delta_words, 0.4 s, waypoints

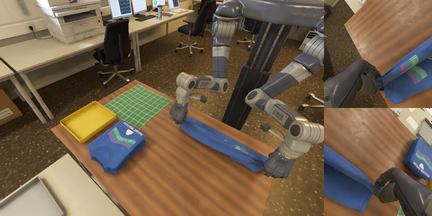R 123 628 591, 30 87 38, -54 49 -68, 0, tips 16 43 122, 21 57 125, 4 56 124, -13 52 122, -27 54 109. L 448 629 330, 30 87 38, 55 -49 68, 0, tips 16 -41 123, 21 -57 125, 5 -56 125, -12 -52 122, -27 -54 110. Base. Camera 1514, 1 68 73, 100 -1 0

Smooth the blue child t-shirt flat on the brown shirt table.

R left 4 down 10 near 4 tipaway 3 tipright 2t500510496i499492497m500497499r500501500l500500500 L left 2 down 10 near 4 tipaway 3 tipright 2 open 1t501489495i499509497m499502498r500499500l500500500 B500500500
